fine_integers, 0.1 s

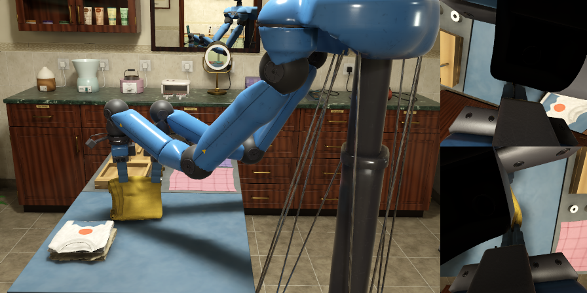R 515 23 115, 10 4 -99, 48 -88 1, 4. L 606 72 122, -1 -8 -100, -49 87 -6, 6. Base. Camera -102 1226 644, 30 -91 -30, -95 -32 2
51507,2300,11467,-30274,-7665,-1716,378,60607,7191,12200,7960,-30085,1122,649,0,0,0

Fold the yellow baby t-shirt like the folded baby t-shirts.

51533,2302,13931,-30281,-7680,-1730,22,60535,7216,14661,7969,-30095,1135,650,1,-3,-1
